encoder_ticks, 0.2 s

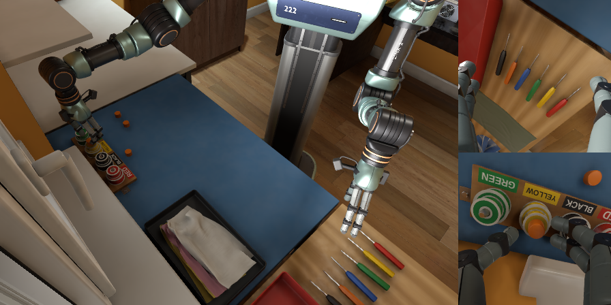R joints 39 36 43 29 -90 -109, 536 -566 92, -1 4 -100, 11 99 4, 37, tips 0 -28 146, 12 26 146, -12 26 146. L joints 10 0 113 0 -99 0, 534 235 165, 40 0 -92, -92 0 -40, 126, tips 0 75 145, 12 -74 147, -12 -74 147. Torso joints 734. Base. Camera 1006 56 837, -61 -19 -77, -36 93 5
2494,2459,2541,2376,1022,804,37,0,-28,146,12,26,146,-12,26,146,2164,2044,3334,2045,919,2047,126,0,75,145,12,-74,147,-12,-74,147,734,0,0,2048

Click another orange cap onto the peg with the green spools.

2443,2476,2624,2408,1000,854,37,0,-28,146,12,26,146,-12,26,146,2164,2044,3334,2045,919,2047,126,0,75,145,12,-73,146,-12,-74,147,733,0,0,2048
